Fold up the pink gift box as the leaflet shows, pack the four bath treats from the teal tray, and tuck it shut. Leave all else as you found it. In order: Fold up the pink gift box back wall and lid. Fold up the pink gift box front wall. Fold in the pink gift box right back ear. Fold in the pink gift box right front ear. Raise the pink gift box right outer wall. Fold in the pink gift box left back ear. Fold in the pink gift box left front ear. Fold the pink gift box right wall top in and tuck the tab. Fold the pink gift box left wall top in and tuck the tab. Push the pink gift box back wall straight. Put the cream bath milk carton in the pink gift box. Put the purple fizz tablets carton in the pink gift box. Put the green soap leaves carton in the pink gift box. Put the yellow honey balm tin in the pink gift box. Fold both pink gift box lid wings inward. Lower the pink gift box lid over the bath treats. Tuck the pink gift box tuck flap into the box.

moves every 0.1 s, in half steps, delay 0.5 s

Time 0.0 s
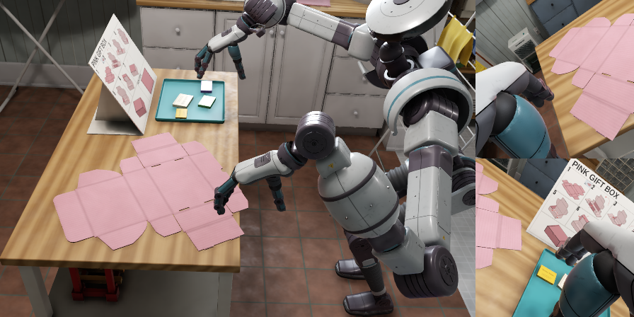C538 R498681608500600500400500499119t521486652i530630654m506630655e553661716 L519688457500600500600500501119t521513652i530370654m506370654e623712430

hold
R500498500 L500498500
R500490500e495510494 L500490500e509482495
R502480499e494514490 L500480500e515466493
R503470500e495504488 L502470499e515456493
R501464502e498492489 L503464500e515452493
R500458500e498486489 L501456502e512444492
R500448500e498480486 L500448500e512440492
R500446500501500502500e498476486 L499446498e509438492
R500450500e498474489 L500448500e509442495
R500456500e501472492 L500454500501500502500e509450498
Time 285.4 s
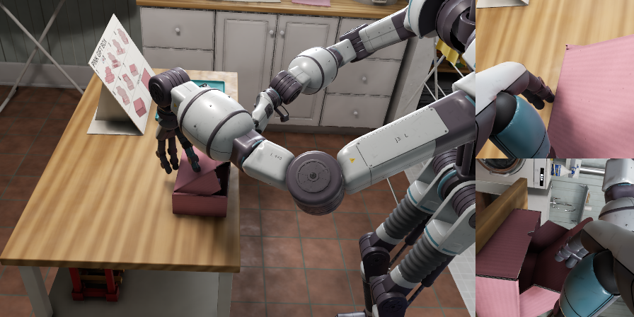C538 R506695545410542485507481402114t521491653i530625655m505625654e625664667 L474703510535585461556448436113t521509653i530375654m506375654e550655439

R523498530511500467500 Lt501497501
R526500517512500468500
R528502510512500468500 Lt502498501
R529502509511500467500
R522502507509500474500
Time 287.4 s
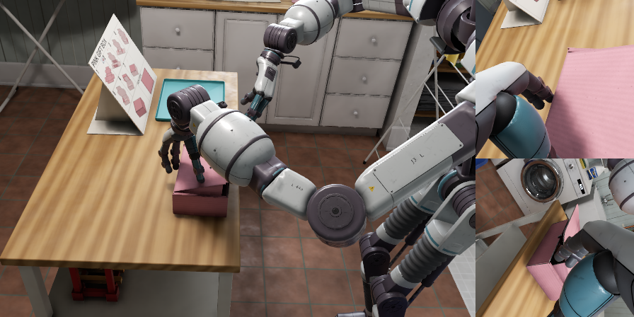C538 R518693571447585499501500400114t521491653i530625655m505625654e618631680 L476707508516597482565476428110t524505654i530375654m506375654e563666421

R506508391499506469500 Lt498499500
R506506391499506469500
R509510397501504470500e413542427
R507524423500502479500
R505542451499502487500 Lt497498500
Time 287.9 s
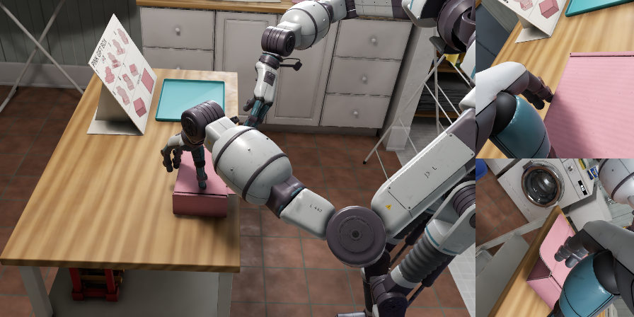C538 R520694556460592500500499400114t521491653i530625655m505625654e606640672 L476708508508599492567489427110t523505653i530375654m506375654e569670416

R503534479499502493500
R500512494
Lt496498500
Lt496498501
R500502500 Li500501501
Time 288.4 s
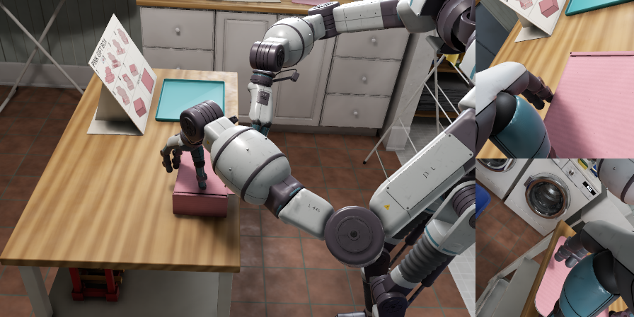C538 R523701533482598501496500400114t521491653i530625655m505626654e588651656 L476708508508599491567488427109t523505653i530375654m506375654e569670416

R500514500500500503500
R500528500501500510500
R503532500501500520500 Lt496499500
R504526499501500531500
R504524499500500537500 L499510496i500501500
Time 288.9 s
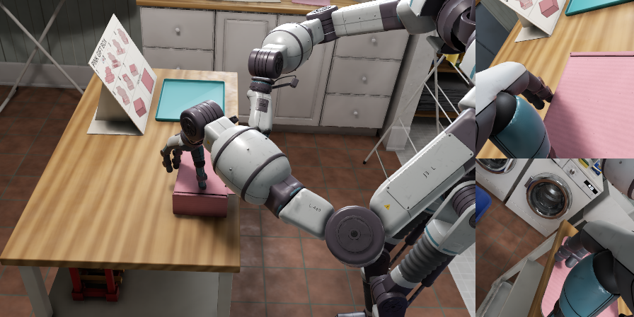C538 R524702533482598501495500400114t521491653i530625655m505626654e588652655 L476708508508599491567488427109t523505654i530374654m506375654e569670416

R503526500502500538500 Lt496498500
R501528502503500537500 Li500502499
R500528500504500539500
R497530500504500539500
R494530500503500537500m501499501
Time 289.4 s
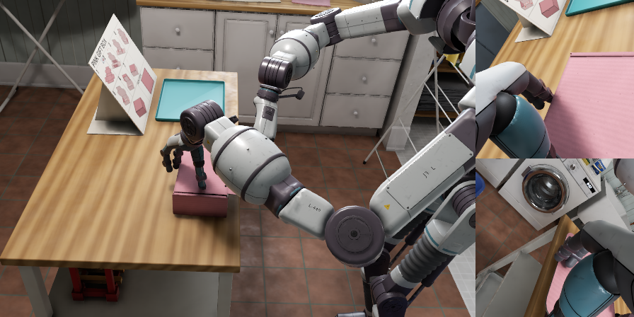C538 R524709533463593501495499400114t521491653i530625655m505625654e595656658 L476708508508599492567488427109t522505654i530375655m506375654e569670416

R492528499503502537500 L499510496501502502500
R487528501504502539500 L497510497500502500500i501500501
R484526500504502539500 L497508497
R484526500504502539500 L497506497500500500500
R483526502504502539500 L499506498499500498500
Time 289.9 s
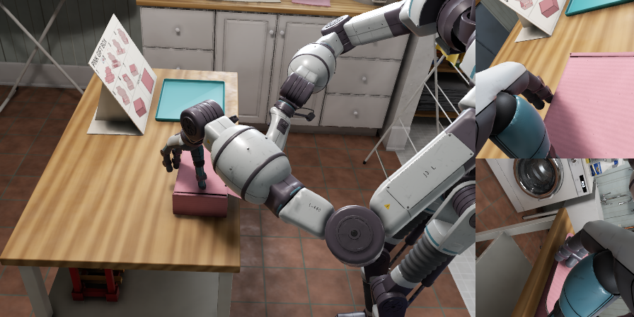C538 R523714533433575501496499400114t521491653i530625655m505625654e608665659 L476708508508599491567488427109t522505654i529376654m506375654e569670416

R484526503503504537500 L498506501497502497500t499499500
R484524503505504533500i499500500 L498504501495502494500t501500500i502503501
R484518503504504526500m500499500 L498500504492500491500i502504501
R487502503i499500500 L497496505485502486500t502502500
R488484505i499499500 L494492508481504482500t502504500i502505502
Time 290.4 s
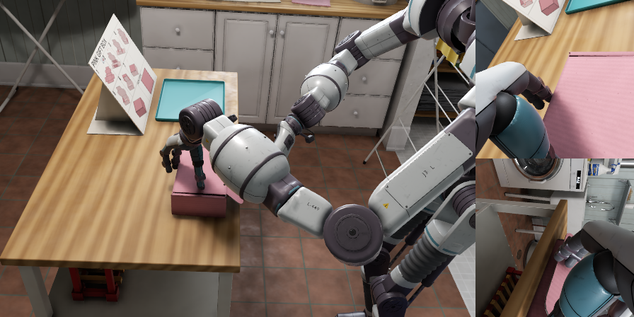C538 R520719532412548502497499400114t521491653i530625655m506625655e624679655 L476708508509599490568486428109t519503654i529374654m506375654e568670417

R487470503502504499500 L494492508481504482500t501505499i502506502
R489466502 L495494507484504485500i502507502
R486464502i498497500e468480512 L497494505484506488500i502507502
R483462502e465480512 L497494505483508486500i502507502
R480464504500502497500e468480509 L495496504485508486500i502508502
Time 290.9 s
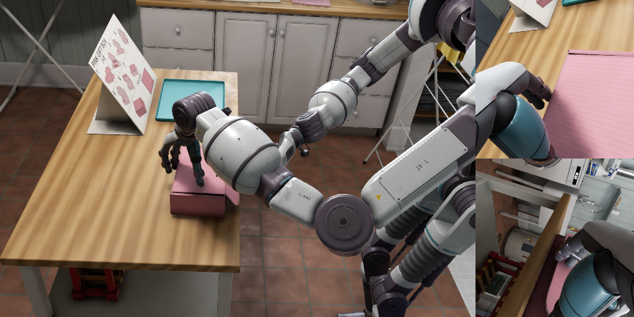C538 R518719533405531503497500400115t521491653i530627654m506625655e635688650 L475706508518596481565473429111t521505654i529372654m506375654e562665423

R480466504i498497501m500501500e470482508 L494498505487508488500
R479464503499504496500i499497501 L495496504488510489500i502508502
R477466501 L497498505488510489500
R476466503500502497500 L497496503489508491500
R476470503502502496500i500498501 L498496504491508492500
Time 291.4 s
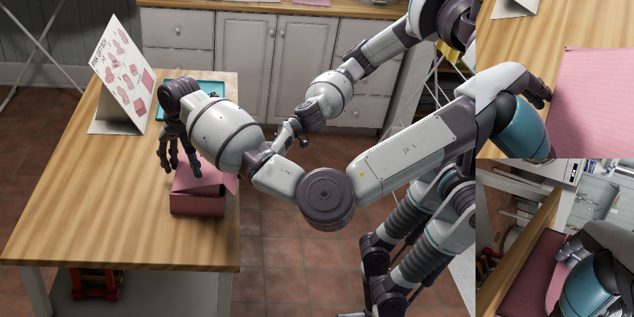C538 R515710533405532503497500400114t521491653i529626654m506625655e627682654 L474704509529590467558456432114t521509653i530374654m506375654e553658433

R481482503 L498498501493506495500
R491494502 Li501505501
L503500500i501504501
Ri501499500
Rm499499500 Li501503500
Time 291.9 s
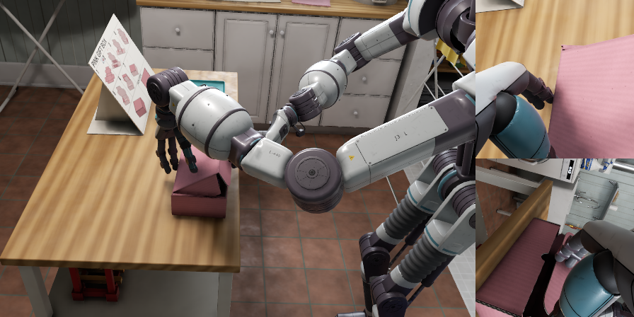C538 R510701533406535503497500400114t521491653i529625654m506626654e618676656 L472702510533584457550446433112t521509653i530377655m506375654e549653440

R494500502499502498500 Li501503500
R487502503499500490500 L504502499504498502500
R483504504500500482500 L506502498507494505500i501502501
R484506503500500473500i500501500 L506504495507492505500
R489508502500502466500 L507506496508494503500i501503501
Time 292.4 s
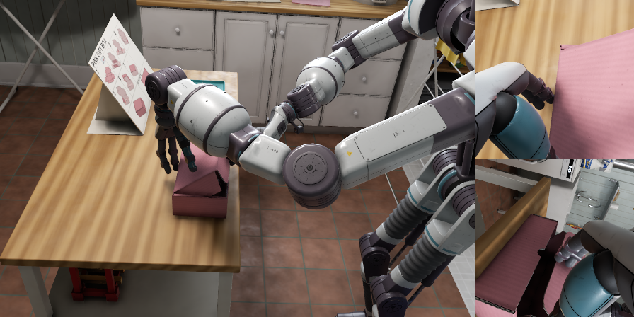C538 R510700533407535503497500400114t521491653i530624655m506626654e617675656 L472702510533583455549444433112t521509653i530377655m506375654e548652441

R491506502500502463500 L506506498508496503500
R494506502500502463500m501498501 L506506498507498505500i500504501
R497510503501502467500 L506506498507498505500
R498516501501502470500 L507508496508496506500
R500518500500502473500 L509508495511496506500i501503501
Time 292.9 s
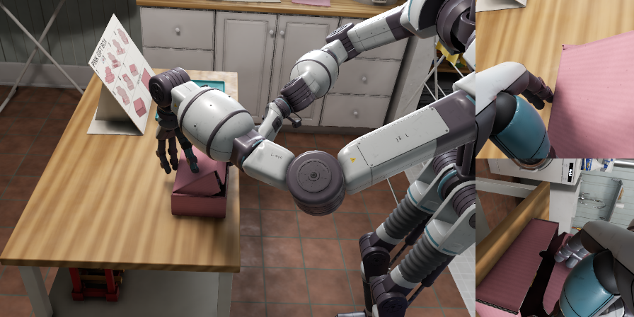C538 R508701533414551502498499400114t521491653i530625655m505626654e608667658 L473703509532586461555450433113t521509653i530375654m506375654e551655437

R500518503500502473500 L509508495512496508500
R501520502500502476500 L509510495511496509500
R500516500500502479500 L507510496511498509500t501500500
R498512501500504484500
Rm498499500 Li502502501
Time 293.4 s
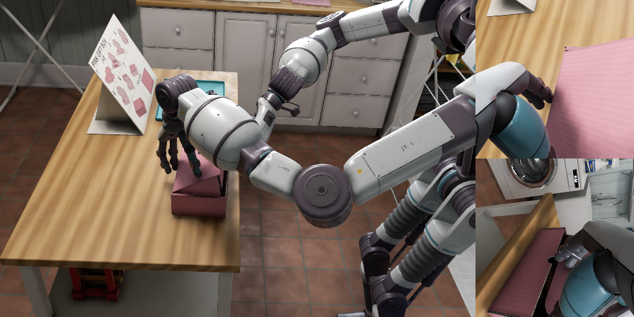C538 R509705533431572501498500400114t521491653i530625655m507625654e598658659 L474704509527591469560459432113t521509653i529376655m506375654e555659431

hold
hold
R518494500 L506512498511500509500
R539486503 L510520494523500520500
R547472518500502494500 L514524488527502525500
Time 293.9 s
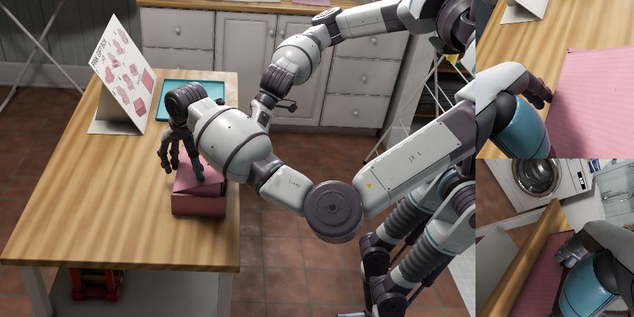C538 R511709533442582501497499400114t521491653i530625655m507625655e594656658 L475705508522594476564467431113t522509653i530375655m506375654e559663426

R541460538501500486500m500501500 L511518488527504525500
R530450562500500479500m501501500 L505514493517502514500t499498501i500501500
R520450578499502474500
R515446585498502473500 L498510501i499499499
R514446586499500472500 Lt498497500i499498499
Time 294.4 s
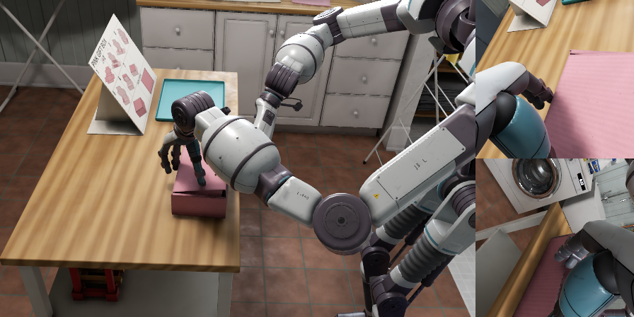C538 R517706535444583502497500400113t521491653i530625655m505624655e597654661 L476708508511599488567483428114t522510653i531376655m506375654e567669418

R514442583499500472500 L502510499503500503500t498496501
R513446576500502473500
R508466549500502482500 Lt499495501
L499510498t499495501
hold
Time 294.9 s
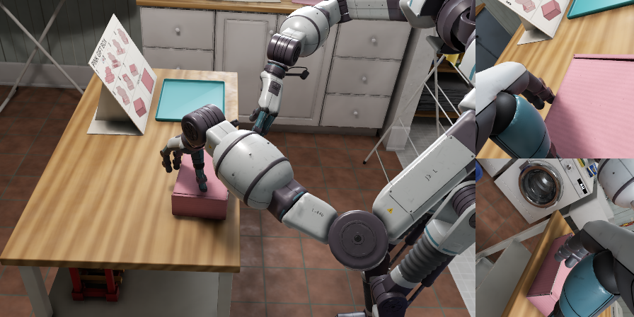C538 R525693555462592501497500400114t521491653i530625655m506625655e606635674 L476709508506600494567492427115t522511653i530377655m506375654e571672415

hold
Lt500494502
L499510498503502503500
R498490510499504496500t500496499i500504499m500504500 L493502501497504497500t499496500i500497499m500497500
R493476525498512486500t500495499i500505499m500505500e502478506 L483490502487504488500t499500499i500495499m500494500
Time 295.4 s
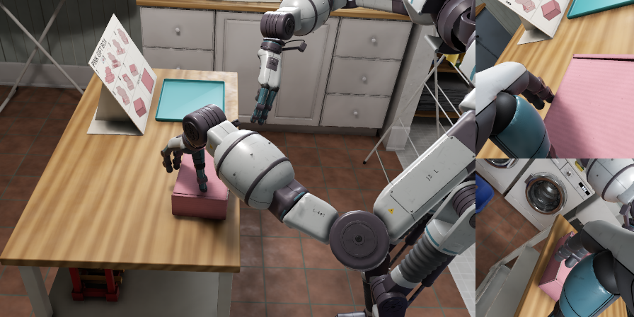C538 R528686565474596501496500400114t521491653i530625655m506625655e610628678 L476709508506600494568492427115t521511653i530376655m506375654e571672415

R488464535497516479500 L477466501483506486500t499502499
R487460537496518477500 L480436501487504488500t500506499i500497500e450444525
R493462538496520477500 L493424495492504494500
R495462536497520476500 L507418478499506498500t501503499
R495470528499514480500 L523434456503512500500
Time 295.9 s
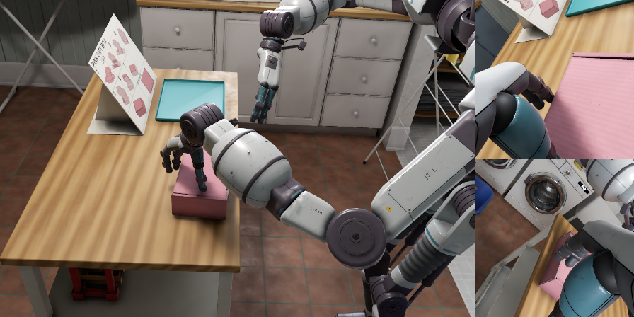C538 R528683567478598501492500400119t521488652i530629654m506628655e611626679 L475708507510599489566485426114t521507653i530373654m506373654e567670418

L534458436507518502500
R498498501500502497500 L542478424508520501500
L547484420508522501500
L548480424510522502500
L549480426510522502500
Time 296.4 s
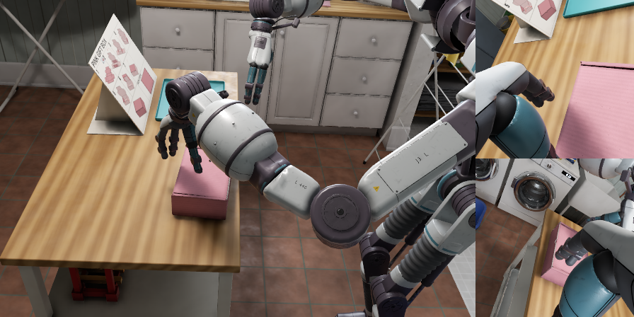C538 R526673577499600500476500403119t521486652i530629654m506630655e612621680 L475690503514597482560478423119t522513652i530372654m506370654e561659416

L552482426508522501500
L552480426507522502500
L554480424508520501500
L555480426508522501500
L556480427508522501500
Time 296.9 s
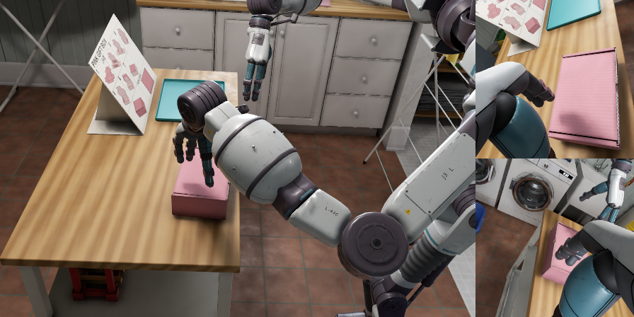C538 R526673577500600500475500403119t521486652i530629654m506630655e612621680 L487684483507599488544486411119t522514651i530372654m506370654e574659396

L560478429508522501500
L562476428508522501500
L562476428508522501500e565468441
L548482445506516500500
L525492473503508500500
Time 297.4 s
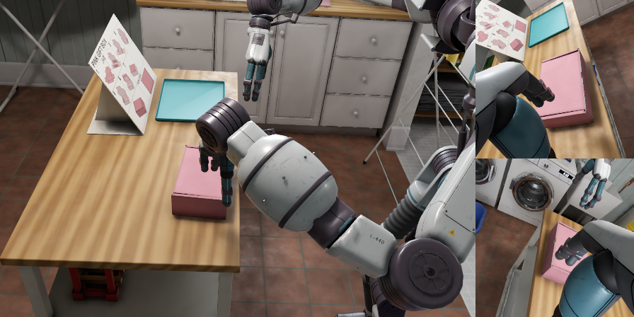C538 R526673577500600500475500403119t521486652i530629654m506630655e612621680 L502678464502600494525494403119t522514651i530372654m506370654e590656379

hold
L498502501500500497500
hold
hold
hold
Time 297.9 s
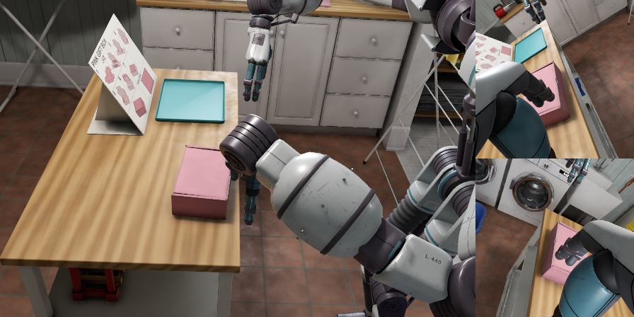C538 R526673577500600500475500403119t521486652i530629654m506630655e612621680 L515673449499600500509500400119t522514651i530372654m506370654e604649366

L500500497
L500500497
hold
hold
hold
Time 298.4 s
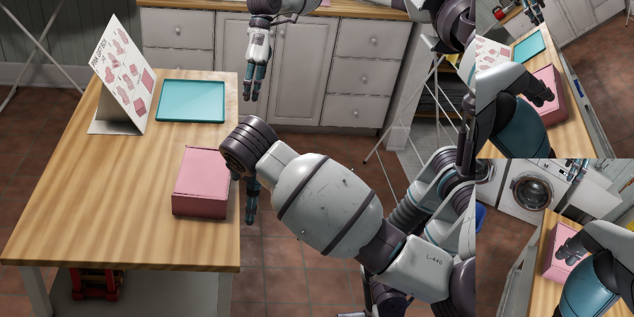C538 R526673577500600500475500403119t521486652i530629654m506630655e611621680 L515673449500600500509500400119t522514651i530372654m506370654e604649366

hold
hold
hold
hold
hold
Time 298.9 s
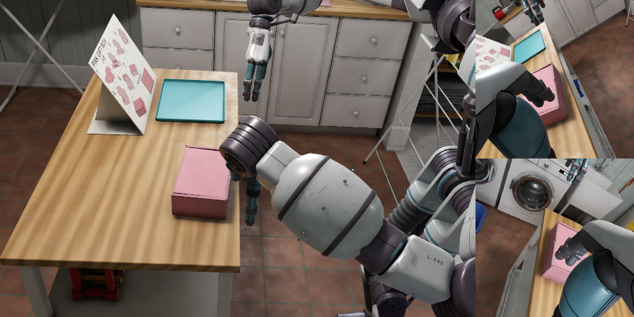C538 R526673577500600500475500403119t521486652i530629654m506630655e611621680 L515673449500600500509500400119t522514651i530372654m506370654e604649366

hold
hold
hold
hold
hold
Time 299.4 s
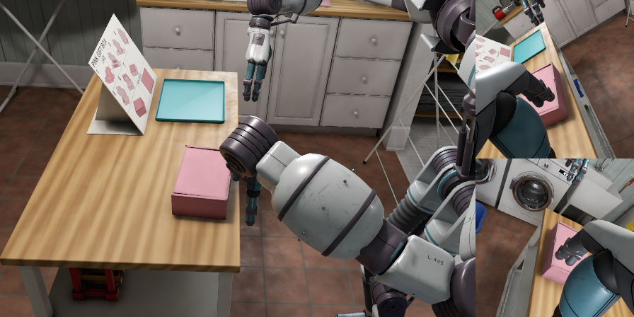C538 R526673577500600500475500403119t521486652i530629654m506630655e611621680 L515673449500600500509500400119t522514651i530372654m506370654e604649366

hold
hold
hold
hold
hold
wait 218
done
